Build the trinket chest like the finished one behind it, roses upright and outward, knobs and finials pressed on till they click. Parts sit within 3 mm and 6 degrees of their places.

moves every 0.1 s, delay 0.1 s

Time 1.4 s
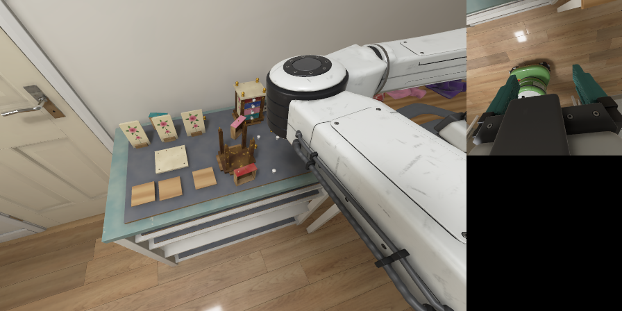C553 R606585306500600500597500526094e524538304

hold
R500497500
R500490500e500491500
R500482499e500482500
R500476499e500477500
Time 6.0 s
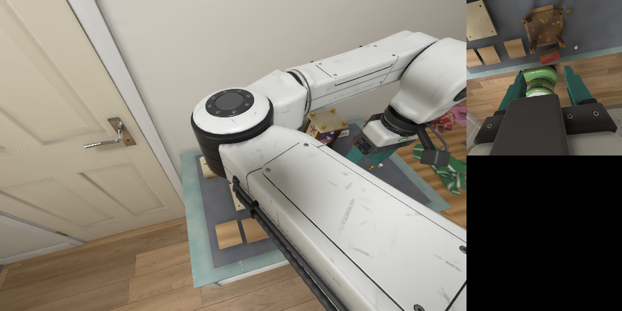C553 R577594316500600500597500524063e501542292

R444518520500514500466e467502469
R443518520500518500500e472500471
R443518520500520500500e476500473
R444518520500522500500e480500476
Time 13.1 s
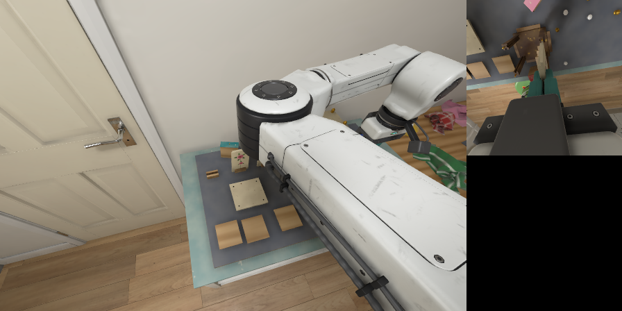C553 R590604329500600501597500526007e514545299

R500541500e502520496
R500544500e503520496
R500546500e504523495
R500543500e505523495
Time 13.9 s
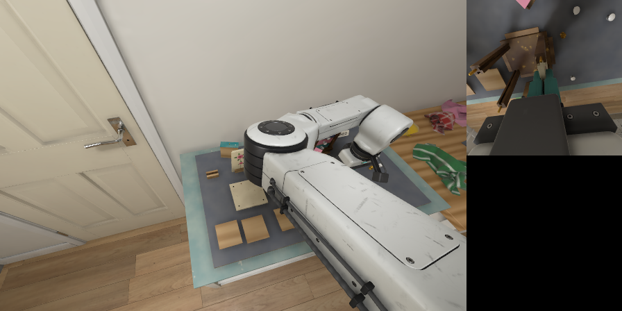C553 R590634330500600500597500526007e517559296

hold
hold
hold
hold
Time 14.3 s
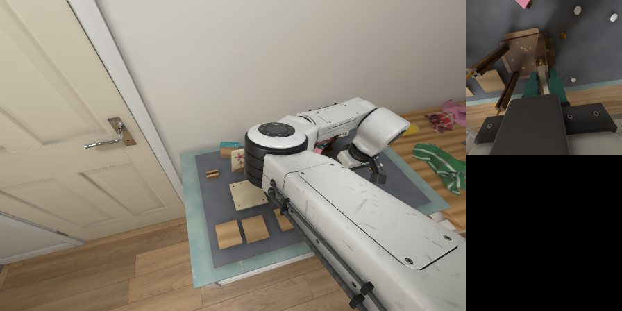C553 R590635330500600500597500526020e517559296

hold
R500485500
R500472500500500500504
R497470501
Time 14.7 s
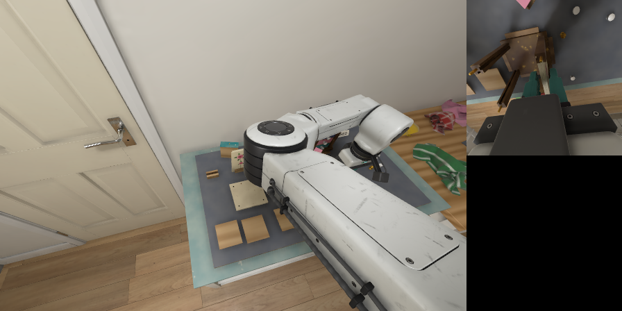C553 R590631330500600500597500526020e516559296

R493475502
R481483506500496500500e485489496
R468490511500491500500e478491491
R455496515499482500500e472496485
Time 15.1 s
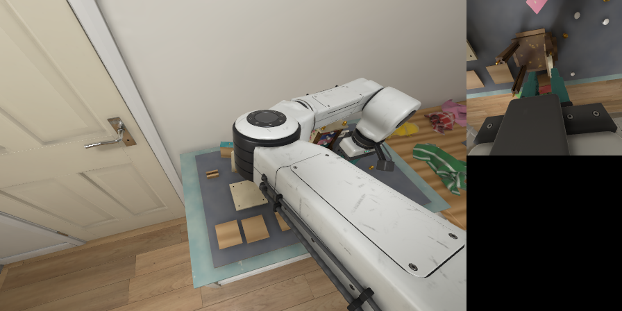C553 R585622331500600501595500530024e512553296

R447498518499473500500e470500481
R444501519499468500500e471502479
R443502520499467500500e475502480
R443503520499467500500e479502482
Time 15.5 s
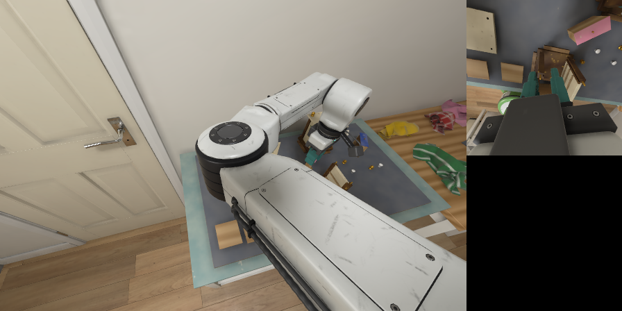C553 R562622339500600499576500565024e500552288

R443504520500466501500e482501484
R443505519500466501500e485502486
R443505519499466501500e489502488
R443505520499465501500e493502492
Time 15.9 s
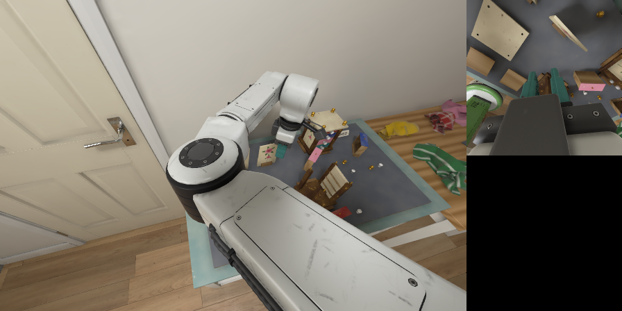C553 R535624349501600498529502596024e491554280

R444506520499465501500e496501495
R449507517500468501500e498501498
R456506515500473501500
R467506511500482501500
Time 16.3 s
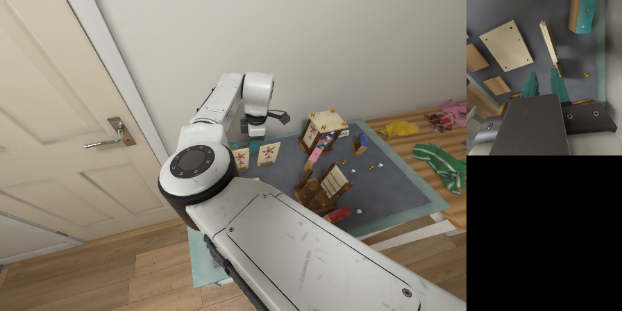C553 R515626355501600497487503599024e490554279

R478506508500491501500
R489503504
R496501502500499500500
hold
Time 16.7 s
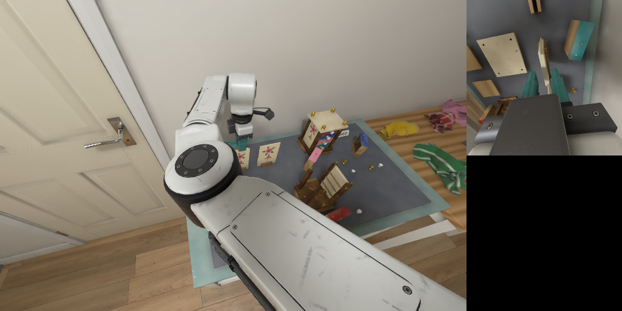C553 R506628358501600497474503597024e492555280

hold
R501499499
hold
R500505499
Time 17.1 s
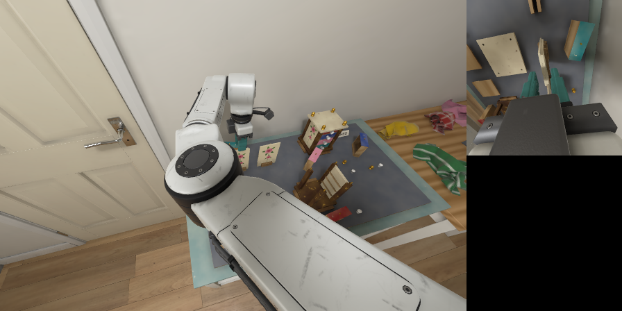C553 R506628358501600497474503596024e492555280

R500516499
R500523499
R501523499
R500516499500500501476
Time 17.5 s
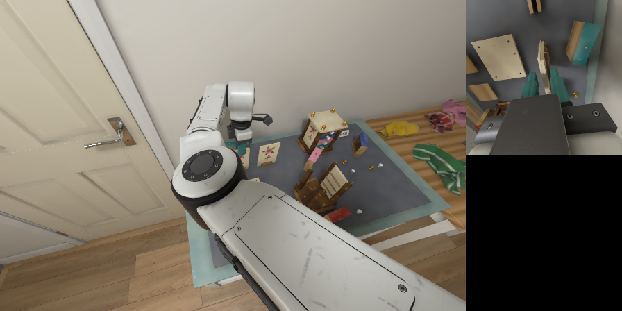C553 R506635358501600497474504596024e493558280

hold
hold
hold
hold
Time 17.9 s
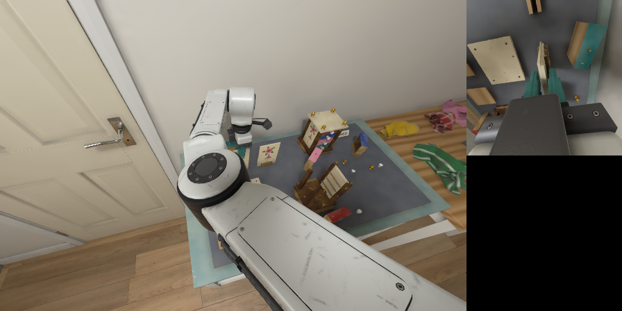C553 R506638358500600496474503596013e495560280

hold
hold
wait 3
R501489500
R502478500500501500500e493488499
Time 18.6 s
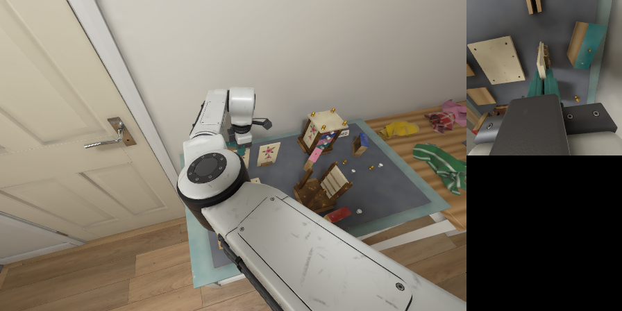C553 R506638358500600496474503596007e494560280

R507473497500503500500e490485497
R514473493500507499500e489487494
R524470487500517499500e488487493
R534466483501527499500e488486493
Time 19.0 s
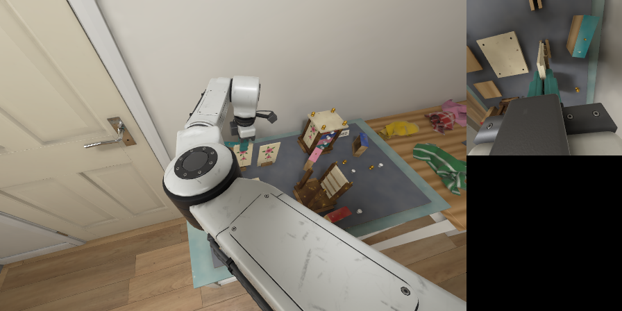C553 R509628356500600497479503598007e491555279

R541466479501534499500e490485495
R544467477500538499500e494485499
R546469475500541499500e497485502
R547470475501542499500e500485505
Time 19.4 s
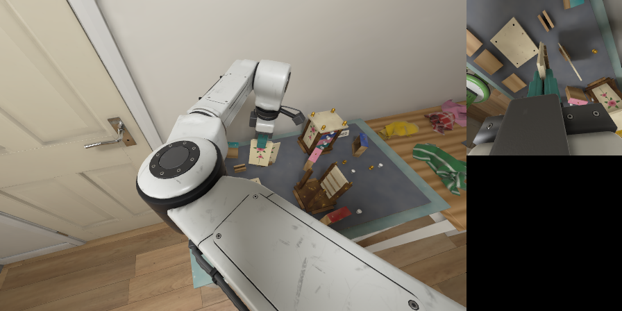C553 R526614348500600498525502597007e486548277

R548472474501543499500e503487507
R549474474500543500500e507487511
R549476473500542500500e510486514
R548477474500539499500e513486516
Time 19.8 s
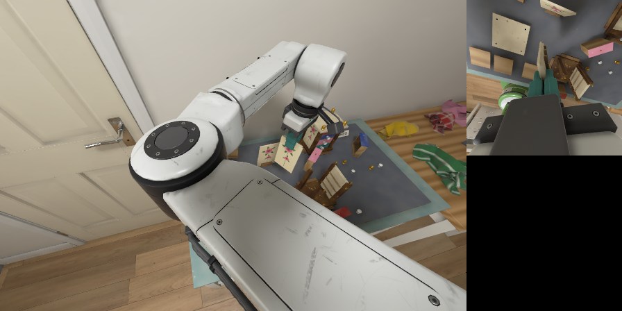C553 R546603337500600500577500563007e487543279

R543482475500527499500e512490514
R537489477500514500500
R527499483500505500500
R517507490
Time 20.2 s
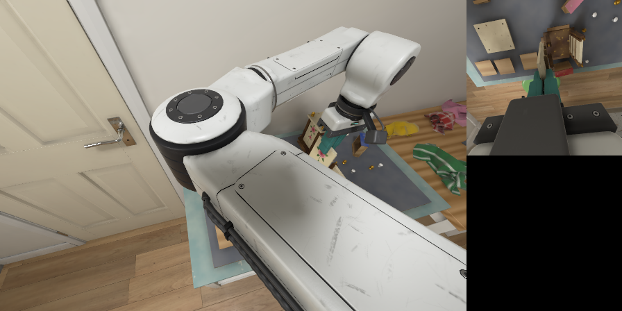C553 R564595327500600500596500527007e492538286

R508507495
R503503498
hold
hold
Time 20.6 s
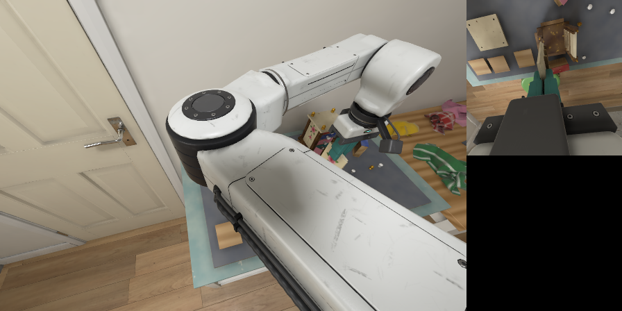C553 R569597324500600500597500526007e495540287

R500507500
R500514499501500500500
R500516499
R500512500
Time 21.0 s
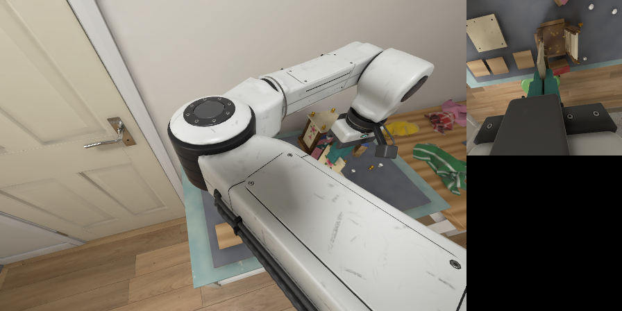C553 R569601324500600501597500526007e495541287

R500506500
R500502500
hold
hold
R500514500
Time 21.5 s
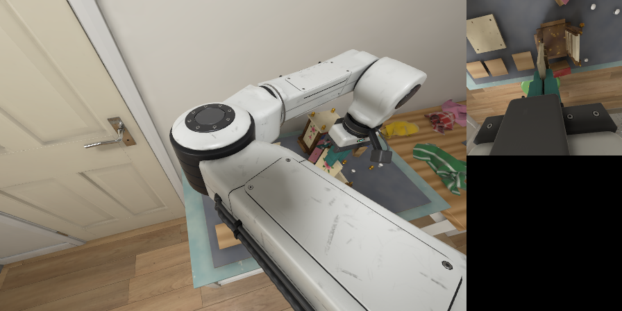C553 R569604324500600501597500526007e495544287

R500529500e502513498
R500540499e503518497
R500544500e504522496
R501546500e505525495
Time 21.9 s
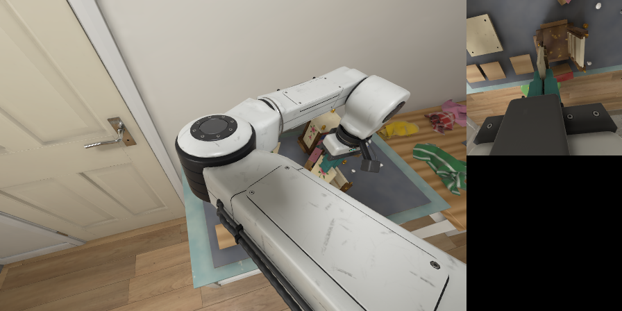C553 R569617324500600501597500526007e496551285

R501543500e506523496
R500533499
R500522500500500500513
R500510500
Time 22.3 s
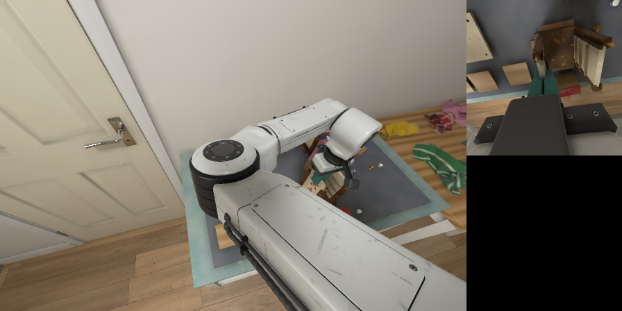C553 R569633324500600501597500526007e498559284

hold
R500500500
hold
hold
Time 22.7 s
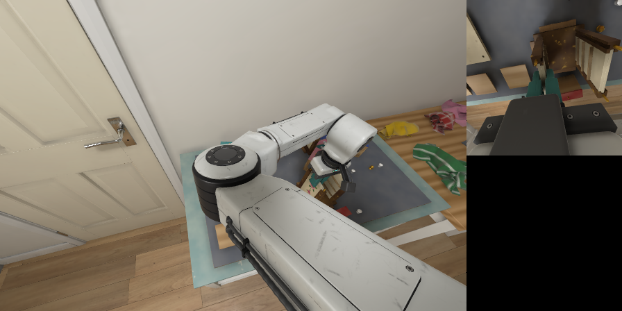C553 R569635324500600501597500526014e498560284

hold
hold
R500485499
R500471500500499500504
R497468503500493500500e495483503
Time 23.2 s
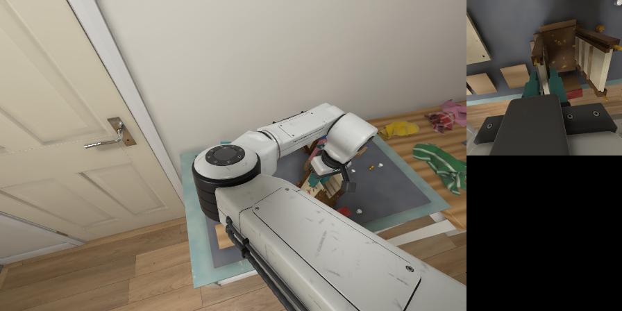C553 R569633324500600501597500526020e498559284

R493474508500485500500
R483483521500473500500
R473492533499463500500
R466499542499457500500e499503498
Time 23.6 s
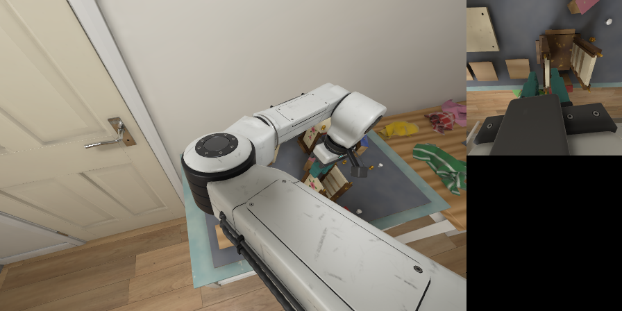C553 R565622328500600501588500547024e496554284

R463504546499456500500e503501502
R462507548499455500500e508502506
R462508548500455500500e512502510
R465510545500457501500e515502511
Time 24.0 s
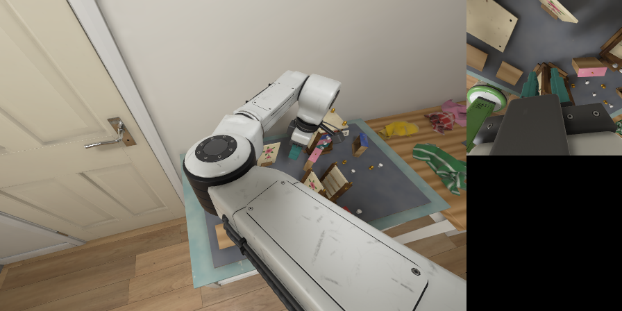C553 R550623347500600499542501591024e497555285

R469511539500461501500e517502512
R479510527500468501500e515502510
R488508516500476501500
R495505508501487501500
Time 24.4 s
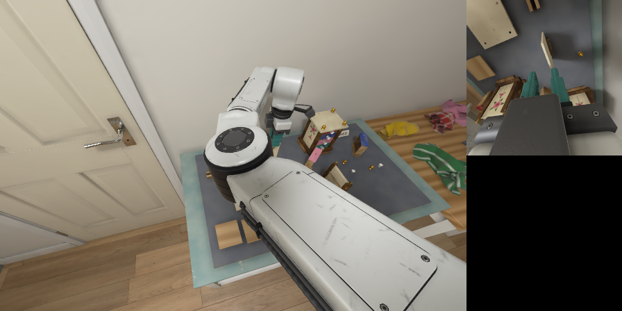C553 R537627363501600497486503599024e504556290

hold
hold
R500499499500500500500
R500501500
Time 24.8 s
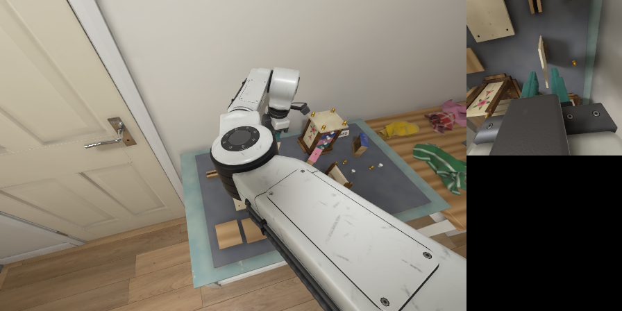C553 R536628365500600498474502597024e505556290

R500510500
R500520499
R500523498
R500520499500500500476
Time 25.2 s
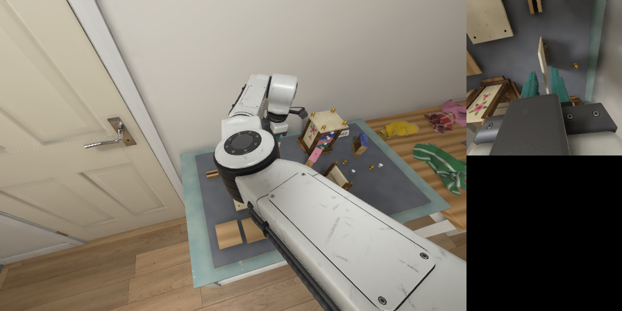C553 R535634365500600498474502597024e506559290

R500512500
hold
hold
hold
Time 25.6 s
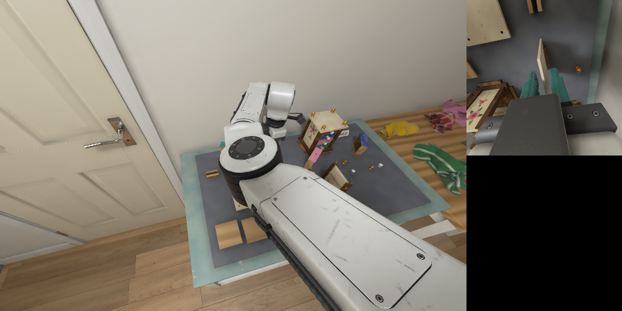C553 R535638365500600498474502597018e508562290

hold
hold
hold
hold
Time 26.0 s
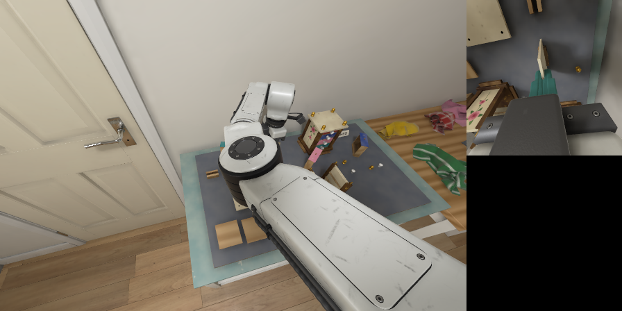C553 R535638365500600498474502597002e508562290

hold
R500488500
R501477500500503500500
R503470499500514500500e491483501
R506469495501526500500e488482500
